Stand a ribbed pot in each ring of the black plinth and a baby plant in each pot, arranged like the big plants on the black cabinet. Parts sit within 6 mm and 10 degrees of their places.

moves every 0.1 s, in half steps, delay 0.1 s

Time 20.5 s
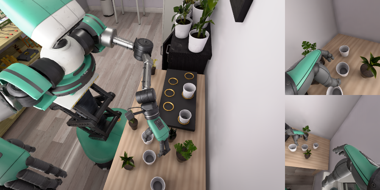C552 R434590275508599512585500447096t515488623i521606624m504606625r487607622l472604602e337586284 L500656303476594476428499569069t515495625i524412625m507411625r490460566l478461560e493617419

L498510489
hold
hold
L495512496
L489526490
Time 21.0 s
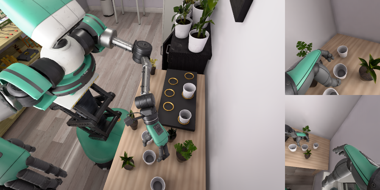C552 R434589275508599512585500447096t515488623i521606624m504606625r487607622l472604602e337586284 L499658300476594476428500569069t515495625i524412625m507411625r490460566l478461560e491618415

L486538486
L490540488
L492538493
L495530496
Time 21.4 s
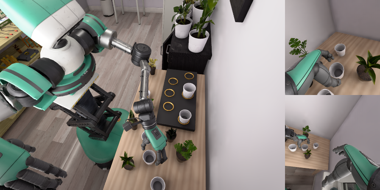C552 R434590275508599512585500447096t515488623i521606624m504606625r487607622l472604602e337586284 L497665298476594476428500569069t515495625i524412625m507411625r490460566l478461560e489621413

L498516499
hold
hold
hold
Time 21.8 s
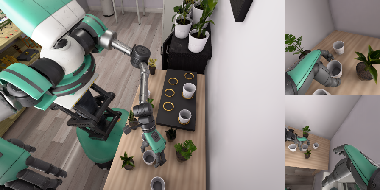C552 R434590275508599512585500447096t515488623i521606624m504606625r487607622l472604602e337586284 L496669297476594475428500569069t515495625i524412625m507411625r490460566l478461560e488623412

L500502500t500495500i499505500m500506500
Lt500490500i499511500m500511500e502494501
L499502502t499489500i500512500m500512500
Lt499489500i500512500m500512500
Lt500501500i500499500m500500499
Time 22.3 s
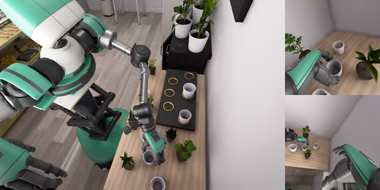C552 R434590275508599512585500447096t515488623i521606624m504606625r487607622l472604602e337586284 L496670297476594475428500569050t515487625i524421626m507422626r490460566l478461560e489622412

L500496500t501495499i499501499m500500499r500500499l501500499
L500482500t501489498i499503499m500502498r500500497l501500497
L501460504t501487498i499505499m500505499
L504436518t501486498i500509499m500509498r500500497
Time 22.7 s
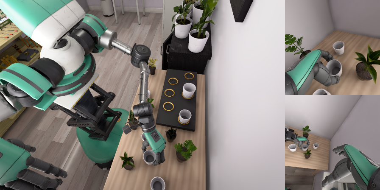C552 R435590275508599512585500447096t515488623i521606624m504606625r487607622l472604602e337586284 L496668297476594475428500569049t515485624i523421625m506422625r490460564l479461558e489622412

L508420537i500510499r500500497l501499497
L512416562500498500500e530466558
L519424582t501486498m499508499r500500497e532468576
L527436595i499508499r500499497l500500498e527474589
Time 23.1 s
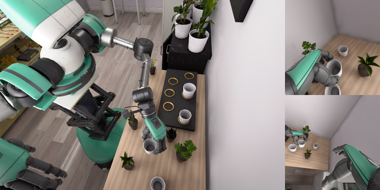C552 R434590275508599512585500447096t515488623i521606624m504606625r487607622l472604602e337586284 L498652307477594475427500568048t515486624i524423625m507423625r490460561l479460555e493617419

L533450601e520484597
L540466606r500499497l500500498e512490600
L546484608e505496602
L553502606e497500601
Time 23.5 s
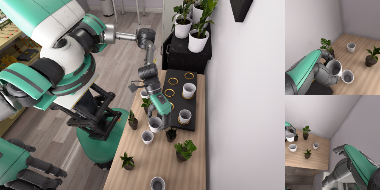C552 R434590275508599512585500447096t515488623i521606624m504606625r487607622l472604602e337586284 L505643327477594475427501568048t515486624i524423625m506424625r490459558l479460552e498613438

L556516603r500499499l500499499e490506598
L554530603e481512593
L551538599500502500500e477510587
L548542592i499508499r500499499l500499499e474506578
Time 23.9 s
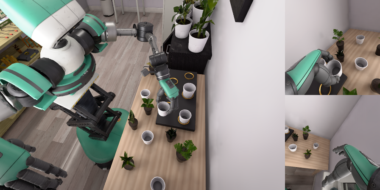C552 R435589275508599512585500447096t515488623i521606624m504606625r487607622l472604602e337586284 L516647349477594475427500569048t515486624i524423625m506424625r490459557l478459551e496614459

L543544581502502501500
L533538561
L521534542
L510520521
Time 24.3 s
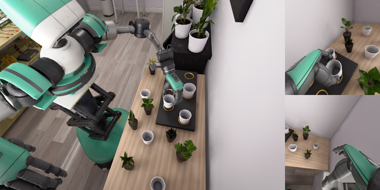C552 R434589275508599512585500447096t515488623i521606624m504606625r487607622l472604602e337586284 L524656364476594475428500569048t515486624i524423625m506424625r490458556l478458551e491615472

hold
hold
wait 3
L501498498
hold
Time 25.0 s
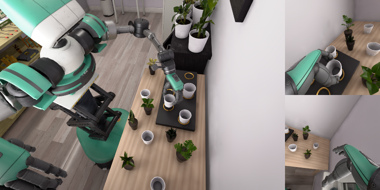C552 R434590275508599512585500447096t515488623i521606624m504606625r487607622l472604602e337586284 L525657365476594476428500569048t515486624i524423625m506424625r490458556l478458551e490616474

hold
hold
L499512502
L499526504
L499534504
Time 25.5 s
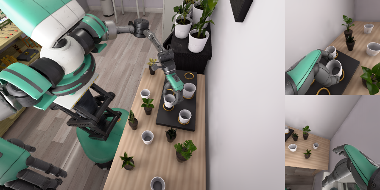C552 R434589275508599512585500447096t515488623i521606624m504606625r487607622l472604602e337586284 L525658365476594476428500569048t515486624i524423625m506424625r490458556l478458551e490616474

L499528502
L500516500
hold
hold
